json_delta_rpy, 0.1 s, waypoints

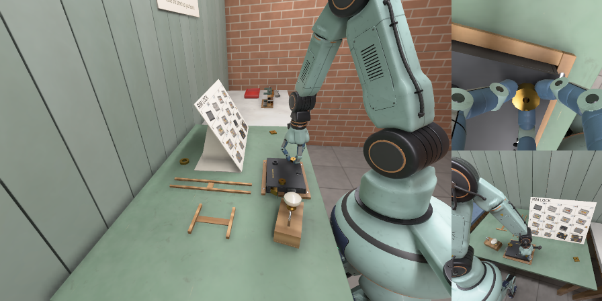R 176 -281 50, 1 0 -100, -96 26 -1, 20, tips 0 -18 146, 15 9 146, -15 9 147. Base. Camera 290 495 524, 20 -85 -49, -98 -20 -6

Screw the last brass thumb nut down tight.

{"arm": {"position": {"x": -0.2, "y": -0.3, "z": 0.9}, "rotation": {"roll": 0.0, "pitch": 0.0, "yaw": -15.7}, "grip": 0.03, "thumb": {"thumb_x": 0.0, "thumb_y": 15.2, "thumb_z": -7.3}, "index": {"index_x": -17.8, "index_y": -11.6, "index_z": -11.6}, "middle": {"middle_x": 18.4, "middle_y": -13.6, "middle_z": -12.0}}, "base": {"forward": 0.4, "left": 0.7, "turn_left": 0.0}}
